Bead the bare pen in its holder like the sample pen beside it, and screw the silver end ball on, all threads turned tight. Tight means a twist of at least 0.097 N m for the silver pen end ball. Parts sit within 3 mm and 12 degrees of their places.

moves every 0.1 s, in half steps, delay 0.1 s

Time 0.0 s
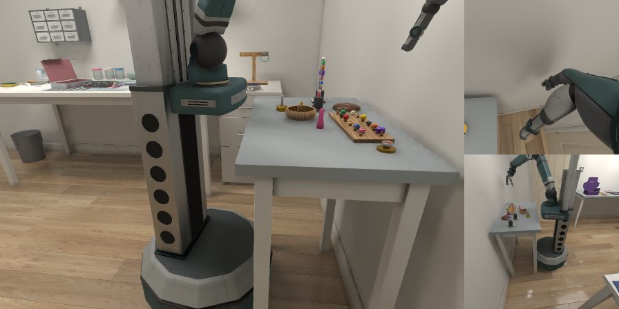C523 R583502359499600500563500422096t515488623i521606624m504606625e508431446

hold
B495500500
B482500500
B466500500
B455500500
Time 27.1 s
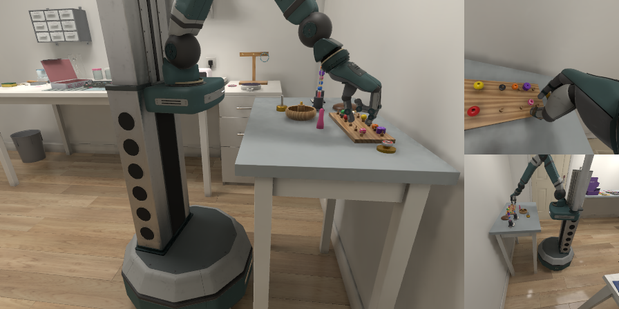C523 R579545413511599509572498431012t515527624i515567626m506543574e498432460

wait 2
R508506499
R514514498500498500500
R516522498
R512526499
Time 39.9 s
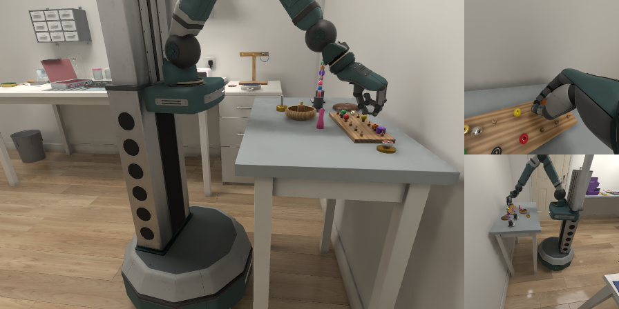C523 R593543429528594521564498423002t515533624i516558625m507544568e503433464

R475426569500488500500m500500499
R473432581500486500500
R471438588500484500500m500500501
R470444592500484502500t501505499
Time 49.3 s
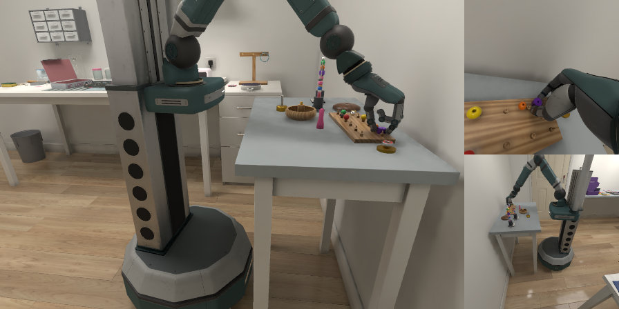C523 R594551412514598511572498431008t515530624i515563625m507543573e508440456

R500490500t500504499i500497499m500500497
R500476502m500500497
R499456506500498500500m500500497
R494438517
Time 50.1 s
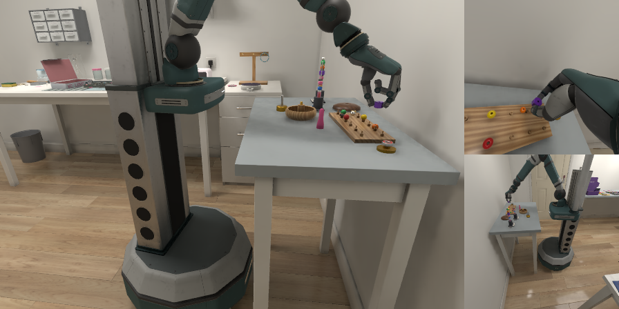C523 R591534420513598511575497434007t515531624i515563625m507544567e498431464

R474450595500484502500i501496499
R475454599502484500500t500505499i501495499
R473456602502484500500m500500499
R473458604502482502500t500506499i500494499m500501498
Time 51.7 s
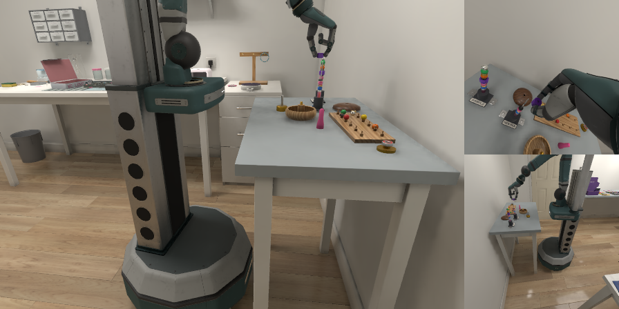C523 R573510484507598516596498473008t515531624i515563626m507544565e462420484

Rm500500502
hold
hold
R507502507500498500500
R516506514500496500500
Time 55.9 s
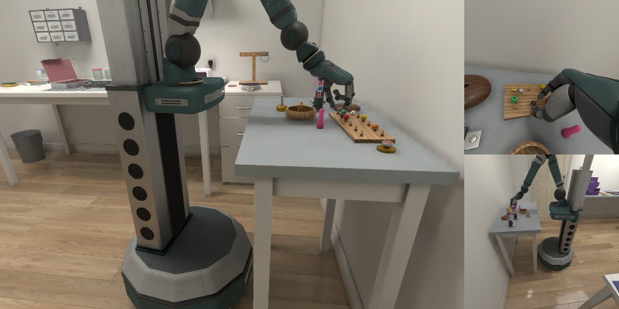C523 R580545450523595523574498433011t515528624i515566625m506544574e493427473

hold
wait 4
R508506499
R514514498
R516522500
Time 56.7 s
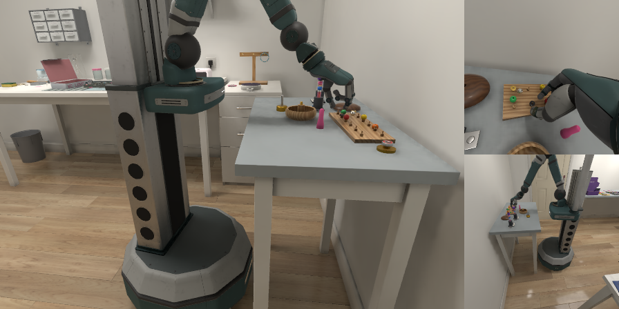C523 R580545449523595522574498433011t515528624i515566625m506544574e494427473

R514526500
R506524499500500500500
R502516500
R500508500
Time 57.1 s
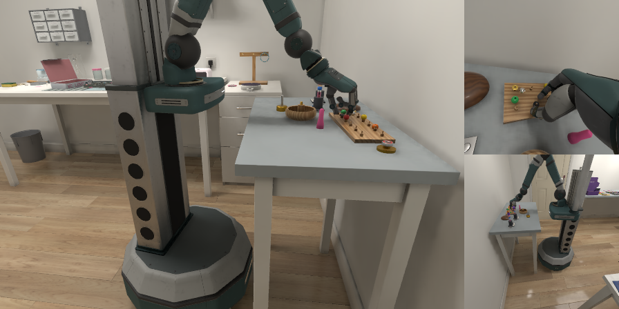C523 R583550449523595523574498433011t515528624i515566625m506544574e499430471

hold
hold
hold
Rt500504500i500495500
hold
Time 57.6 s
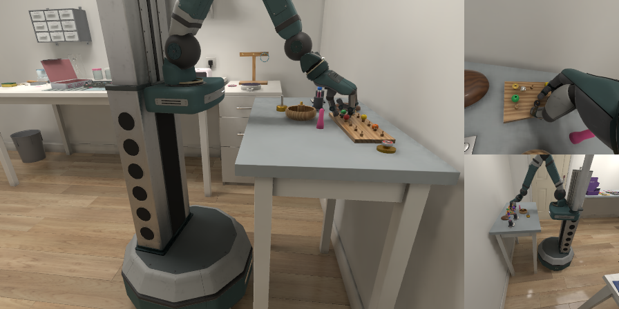C523 R583551449523595523574498433011t515528624i515566625m506544574e500431471

Rt500504500i500495500
Rt500504500i500494500
Ri501495500
Rt500504500i501494500
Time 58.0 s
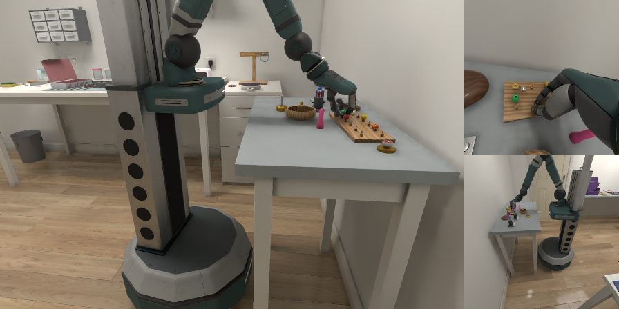C523 R583551449523595523574498433004t515533624i516559626m506544574e500431471

Rt500503499i500496498
Rt501506498i501493497m500500497
Ri501494497
Rt501509498i501493498m500500497
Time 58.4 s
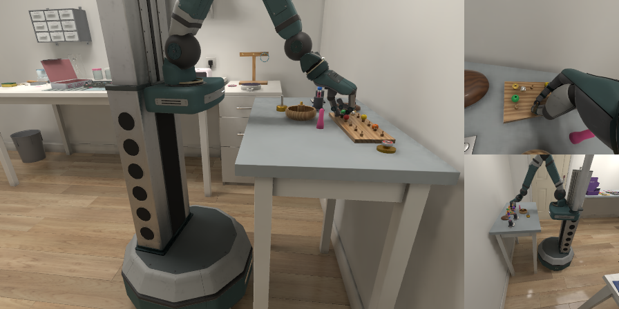C523 R583551449523595523574498433003t515533624i516557625m506544573e500431471

R500498500m500500497
R500490500m500500497
R500478500
R498460502t500507498i501492498m500500497
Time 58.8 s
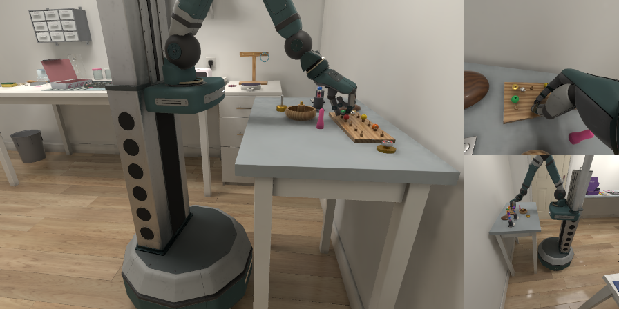C523 R583550449523595523574498433002t515534624i516558626m506544569e499430471

R498444504500498500500
R496424517500496500500
R493410527500494500500m500500497
R488406540500492500500
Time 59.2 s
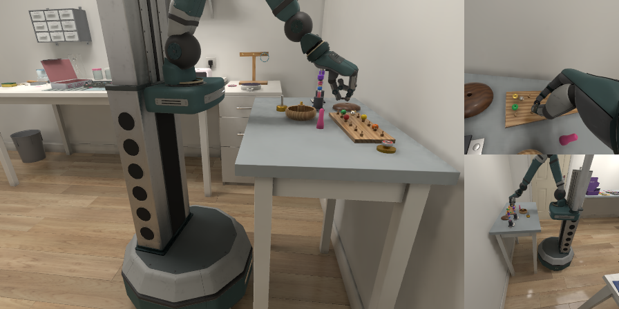C523 R582536452522595523576498434002t515534624i516558626m506544567e490426475

R487412550500490500500
R483422562500488502500
R480432575500484502500
R477446585500482500500
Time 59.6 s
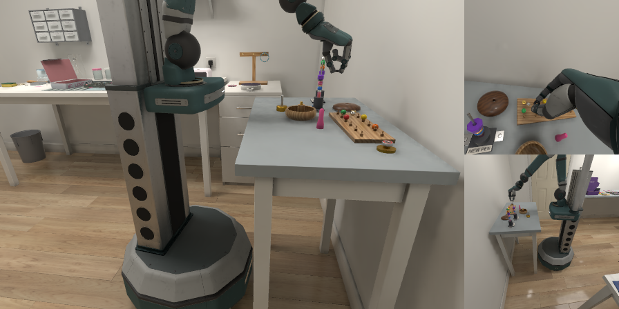C523 R579518463520595524581498441002t515533624i516558626m506544564e474421481

R478462589500480500500
R479480585502480502500
R484494574502484502500
R488502554502488500500
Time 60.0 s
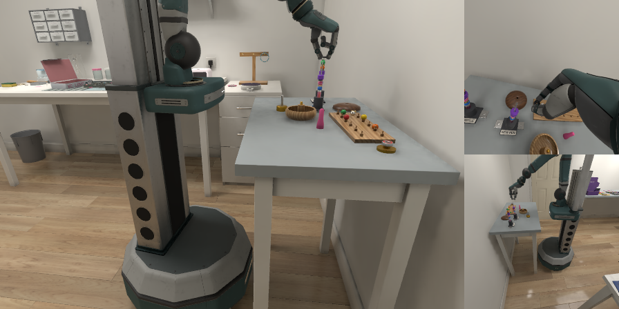C523 R574511480517595527588498453002t515533624i516558626m506544564e462420484

R492502535500492500500
R496500519
hold
hold
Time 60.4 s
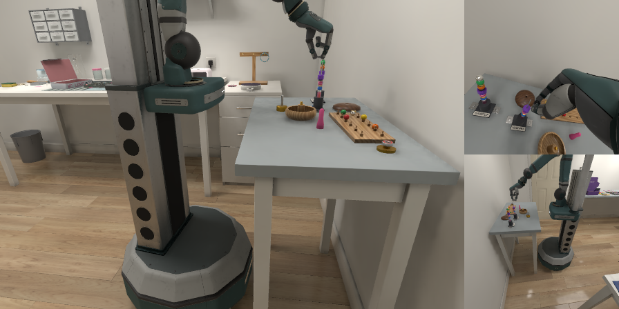C523 R572512486515595528590498457002t515533624i516558626m506544564e460420484

R500500502500500500500
hold
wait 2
R513504505500498500500
R521508510
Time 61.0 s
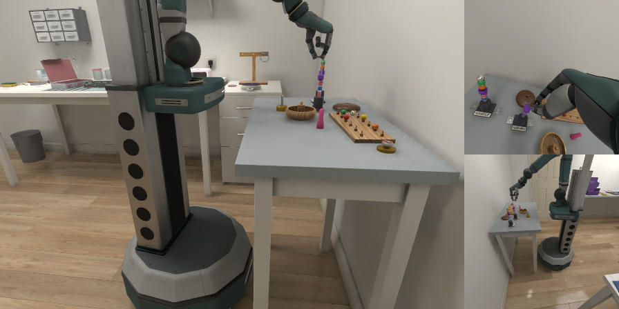C523 R572512486515595528590498457002t515533624i516558626m506544564e460420484

R523512510500498500500
R515516506500498500500
R506518503
R502522502
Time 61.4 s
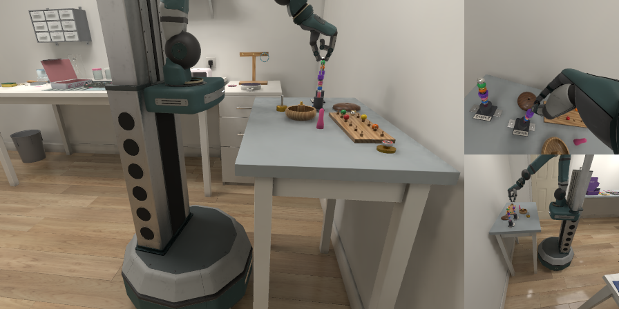C523 R576514488514595528591499459002t515533624i516558626m506544564e466420484

R500534500
R500546500
R500542498
R498528498
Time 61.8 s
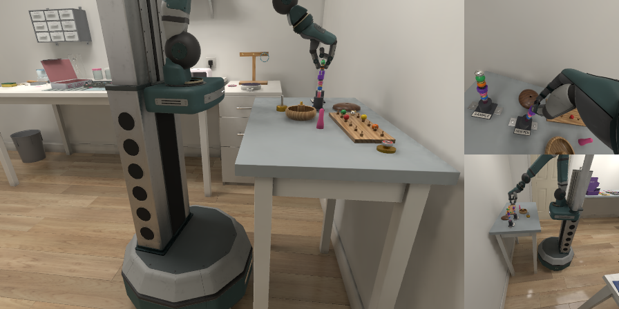C523 R577521488514595528591499459002t515533624i516558626m506544564e470421484

R498514498
Rt502507498
hold
hold
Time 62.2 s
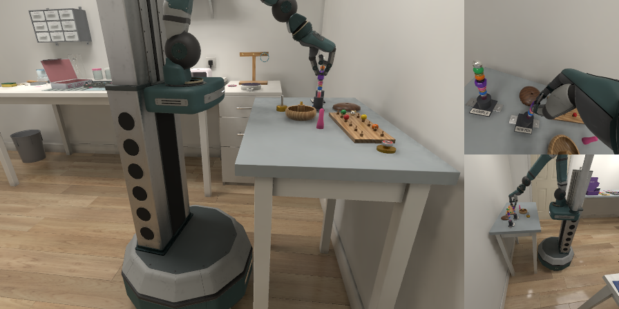C523 R576525488514595528591498459002t515533624i516558626m506544564e473421484

hold
hold
hold
hold
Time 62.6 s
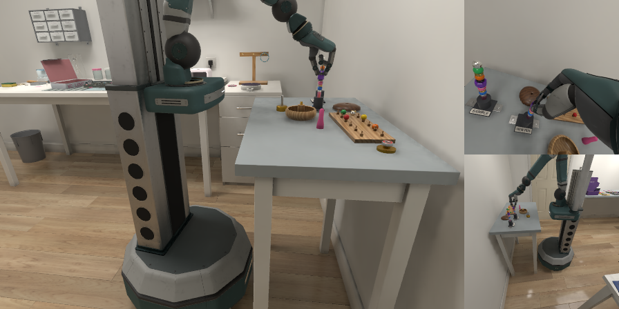C523 R576525488514595528591498459002t516533624i516558626m506544564e473421484

hold
hold
Rt500505498i501494498
Rt500502500i500498500
Rt500499500i500501500
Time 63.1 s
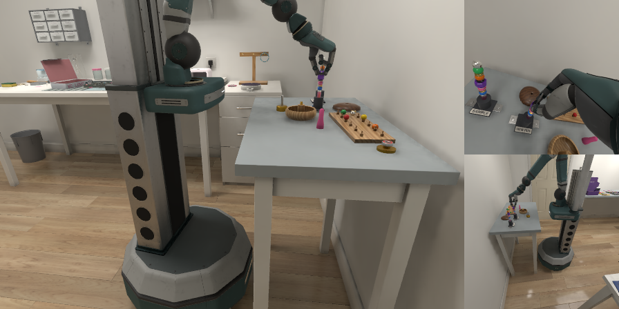C523 R577525488515595528591498459003t516533624i516557626m506544564e473421484

Rt500497500i499503500
Rt500495500i499505500
Rt500492500i499510499m500499504
Rt500496500i500507499m500500504
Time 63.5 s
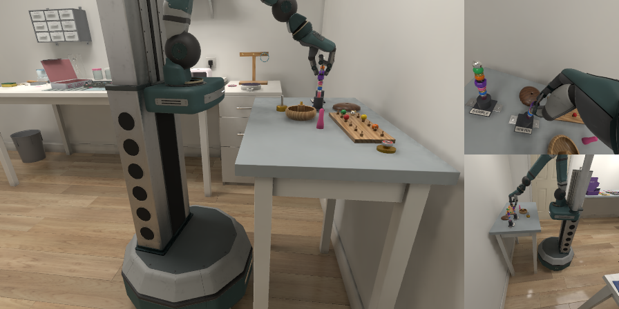C523 R577525488515595528591498459009t516529625i515561626m506544564e473421484

Rt500499500m500500504
R498500498m500500502
R493496487500504500500m500500502
R489492469500508500500t499501500m500500502
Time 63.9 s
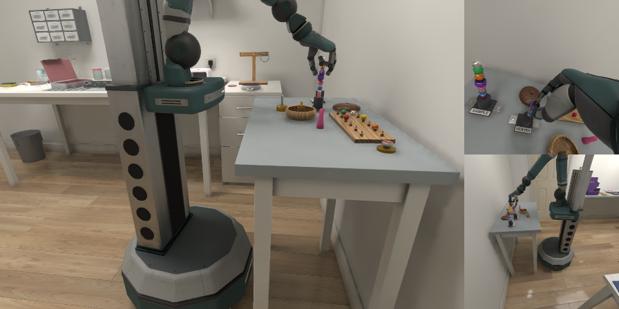C523 R576525487515595528591498458014t516526625i515567625m507544569e473421484

R489494441500516500500m500500502
R497500414500522500500i500499500m500500502
R511512398500526500500m500500502
R524524393500526498500m500500502
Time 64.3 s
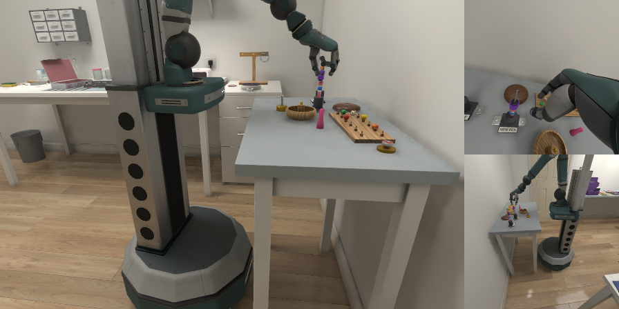C523 R575524474518595527585498447013t515527625i515567625m507543571e471421483

R532530392500526498500m500500502
R532532390500524500500m500500502
R530532390500522500500
R530534390500522498500
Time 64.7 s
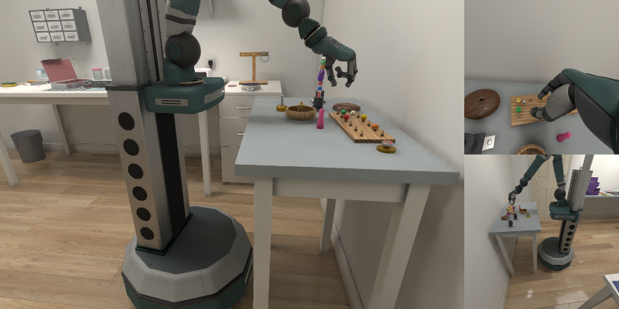C523 R582530452523594524574499433013t515527625i516567625m507543574e482423478

R530538392500522498500
R529542394500520498500
R522544407500516498500
R516542424500512498500
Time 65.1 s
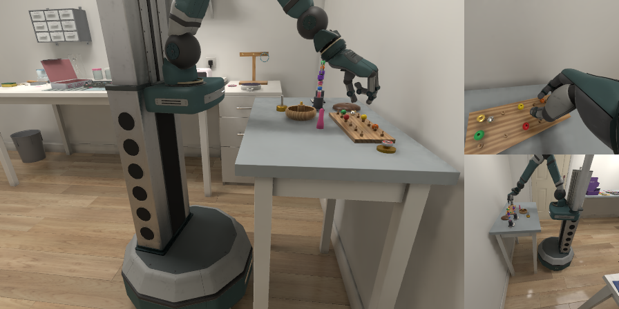C523 R588539431527594521564499423013t515527625i516567625m507543574e495429469

R510534447498508498500
R504522467498504498500
R500510484
R499504494500502500500
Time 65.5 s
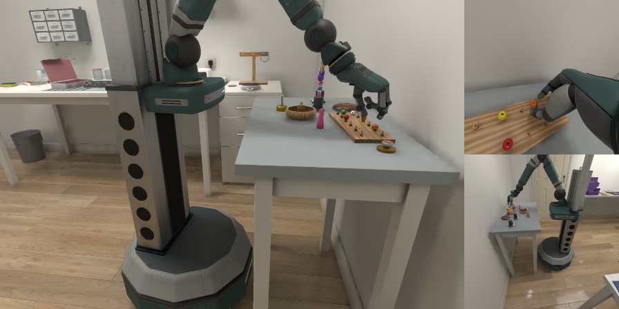C523 R591545421529594519560498420013t515527625i516567625m507543574e502434462

hold
hold
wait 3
R506506499
R514512498
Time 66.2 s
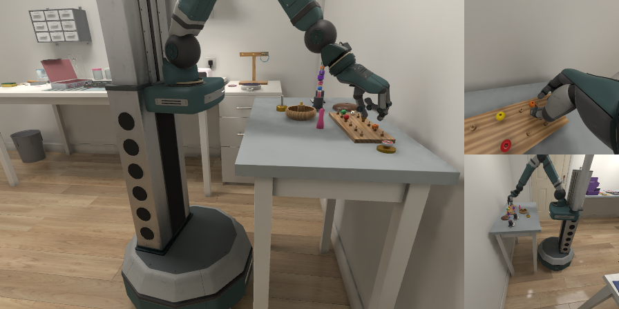C523 R591545421529594519559498419013t515527625i516567625m507543574e502434462

R516522496500498500500
R512526497
R506522499
R502516500
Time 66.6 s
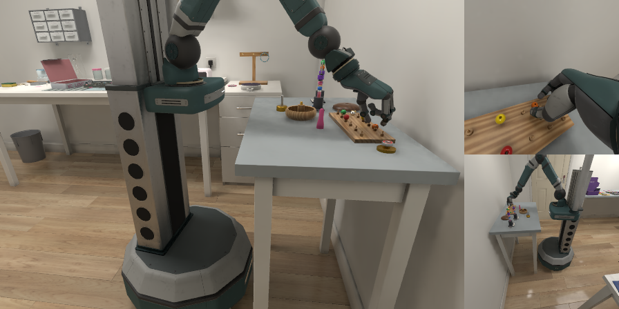C523 R593549420529594519560498420013t515527625i516567625m507543574e506437460

R500508500
hold
hold
Rt500506500i500496500
hold
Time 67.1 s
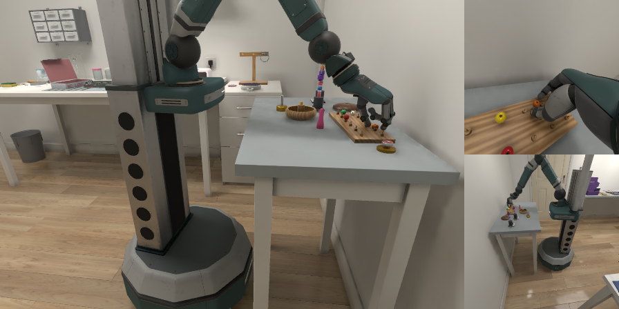C523 R593551420529594519560498420013t515527625i516567625m507543574e507438459

Ri500496500
Rt500505500i500496500
Rt500505500i500496500
Rt500505500i500495500
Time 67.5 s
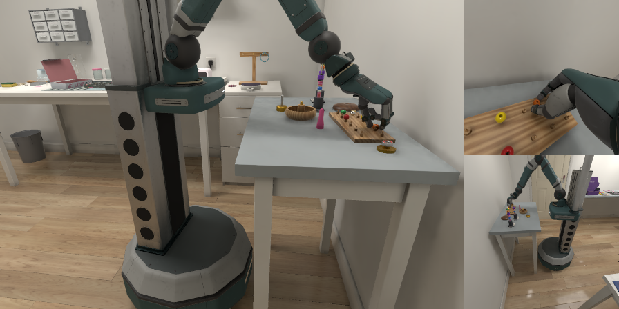C523 R593551420529594519560498420004t515533625i516562625m507543574e507438459

Rt500503499i500497499
Rt500506497i501494497m500500497
hold
Rt500506498i501494499m500500497
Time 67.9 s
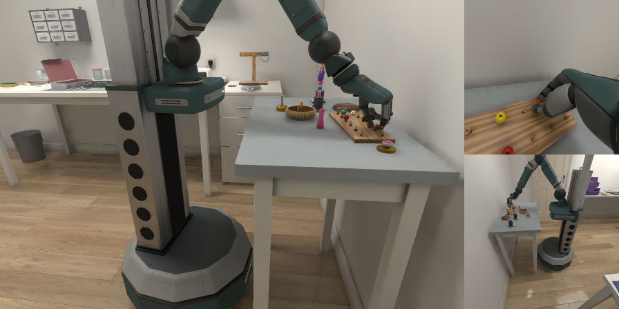C523 R593551420529594519560498420002t515535625i515561625m507543574e507438459

R500498500i501496500m500500497
R500490500t501505499m500500497
R500478500
R498460504i500494498
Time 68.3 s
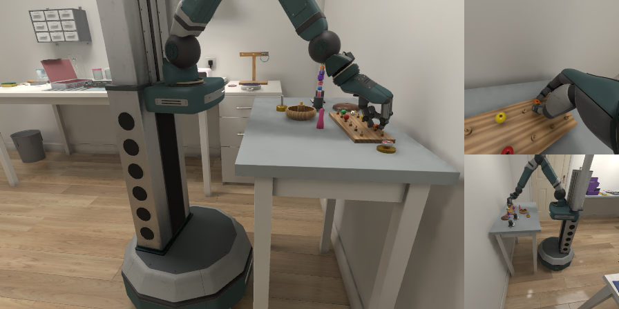C523 R593551420529594520560498420002t515535624i516561626m507544569e507437459

R497444512500498500500
R490430533500496500500
R482424554500492500500
R478428571500488500500
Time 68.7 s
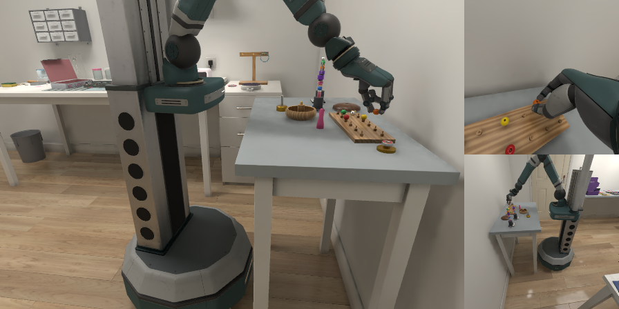C523 R592540423529594520561498421002t515535624i516560625m507544569e500432464

R477438579500486500500
R473446585500486502500
R472452592502484502500t501506499m500500499
R472454596502484500500t501507498i501494498
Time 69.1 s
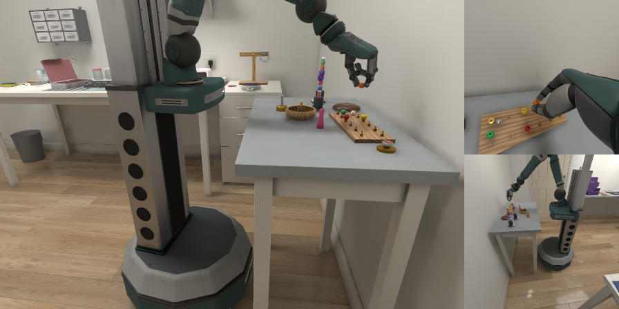C523 R587526439527594522568498427002t515535624i516560625m507544569e486425474

R474454595502482500500t501508498i501493498m500501498
R472454596500480502500m500501498
R473458598500480502500m500501498
R473464600502480500500m500500498
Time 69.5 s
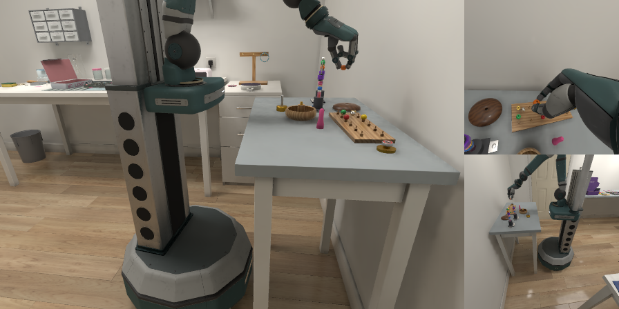C523 R581516458524594525577498436002t515535624i516560625m507545567e472421481

R473474600502478500500
R476486591500478502500
R480494577500482502500
R486500556502488500500
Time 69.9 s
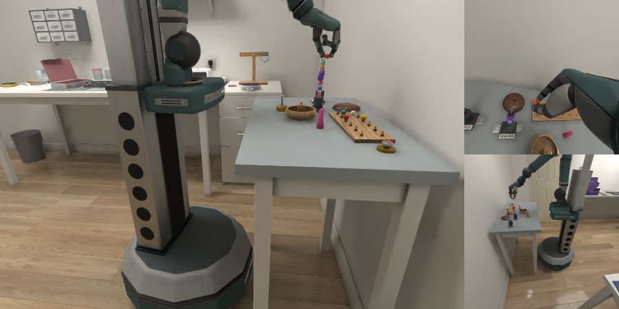C523 R575510478520594528586498448002t515535624i516560625m507545565e461420484

R492500537502492500500
R498502520t501505499i501495499
Rm500500501
R500500502m499499502
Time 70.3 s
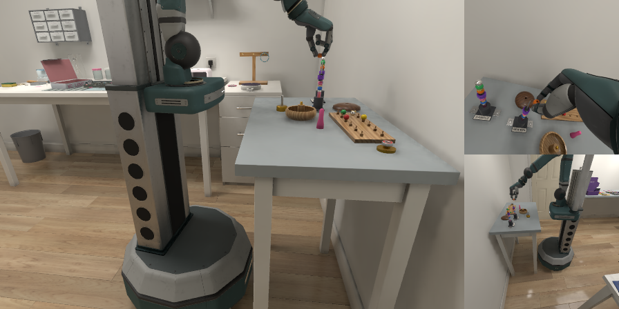C523 R572510486517594530589498454002t515535624i516561625m507545565e459420484

hold
Rm500500502
hold
hold
R511502505500498500500
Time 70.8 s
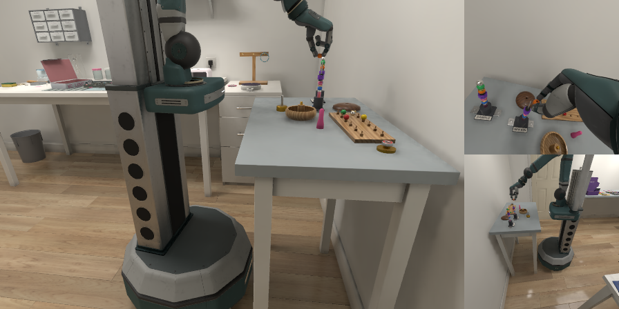C523 R572510486517594530589498454002t515535625i516561626m507544567e459420484

R519506510
R519512510500498500500
R513516507
R504518504
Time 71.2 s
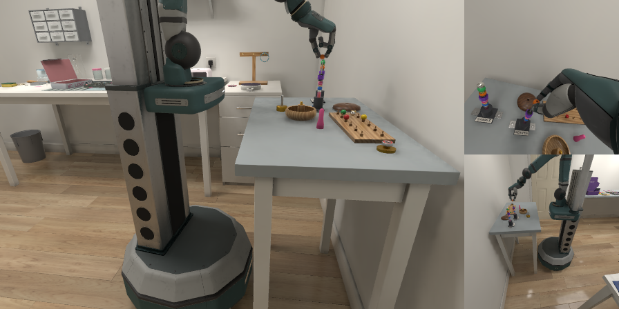C523 R575511487517594530589499455002t515535625i516561626m507544568e462420484

R502522500
R500534500
R500542500
R498536498
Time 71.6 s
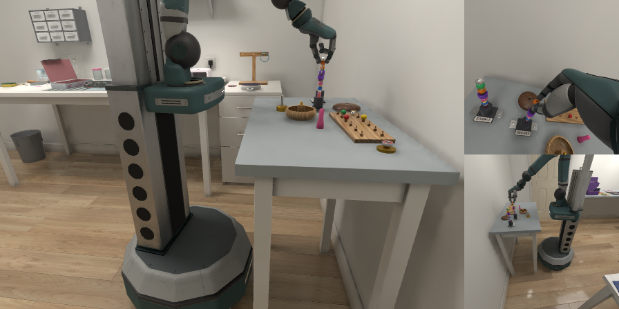C523 R576517488517594531589499455002t515535625i516561626m507544568e466420484

R498526498
R498512498
hold
R500500500
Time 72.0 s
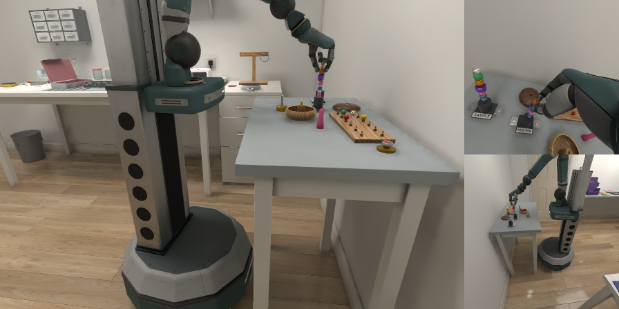C523 R576523487517594530589498455002t515535625i516561626m507544568e470421484

hold
hold
Rt500504499i500496499
Rt500501500i500499500
Rt500499500i500501500
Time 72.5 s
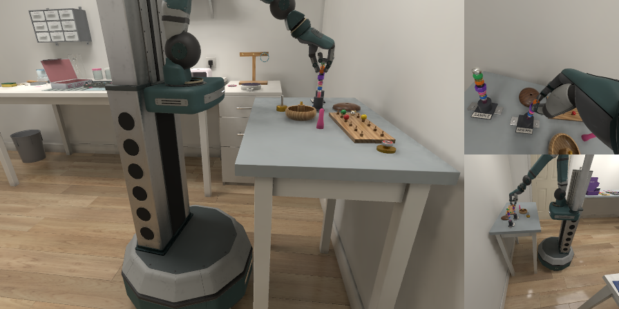C523 R576523487517594530589498455002t515535625i516561626m507544568e470421484

Rt500497500i500503500
Rt500495500i500505500
Rt500493500i499506500m500500502
Ri499503500m500499504
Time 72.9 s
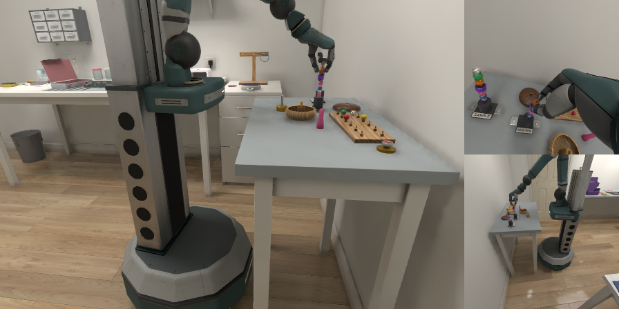C523 R576523487517594530589498455006t515532625i516564626m507544568e470421484

Rt500497499m500499505
Ri500499499
hold
R498500498m499500502
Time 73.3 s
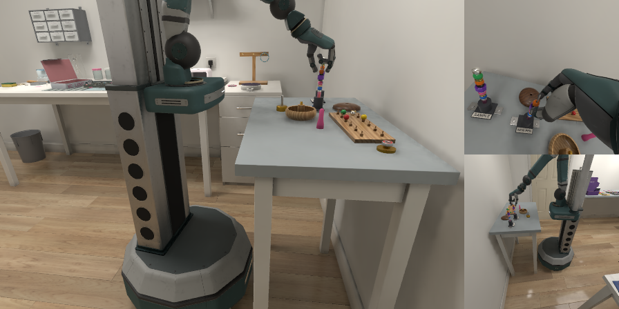C523 R576523487517594530589498455012t515527624i515566625m507543573e470421484

R493496487500504500500
R489494473500508500500
R493498454500512502500
R504508441500514502500
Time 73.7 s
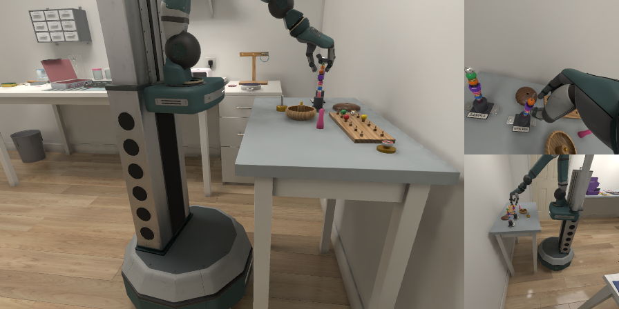C523 R574522484518594530588499452012t515527624i515566625m506543574e468420484

R531532438500516504500
R554554440503514508500
R566568440503514508500
R562570441503514506500
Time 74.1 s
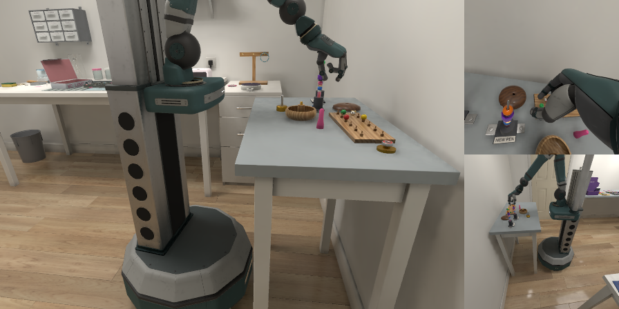C523 R582530472517594530582503443012t515527624i515566625m506543574e479422482

R548562444502512504500
R537554450500510504500
R522538463500506502500
R512524477500504500500
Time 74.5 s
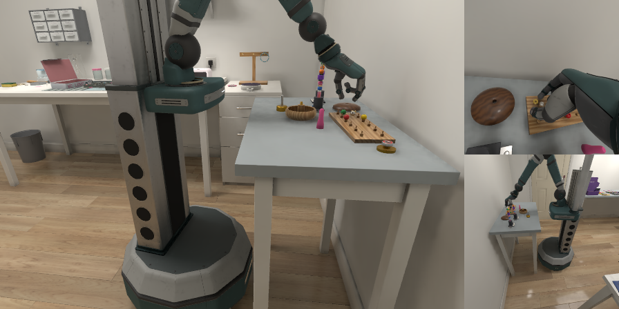C523 R592543461516594530577508437012t515527624i515566625m506543574e497429476

R505510487
hold
R500500498
hold
hold
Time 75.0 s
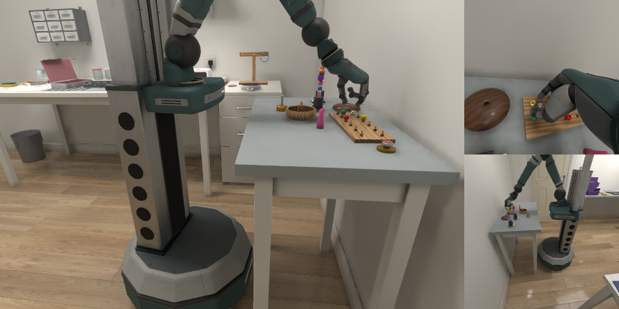C523 R593545459516594530576507436012t515527624i515566625m506543574e501430474

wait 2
R506506499
R514514498
R516522498
R512526499
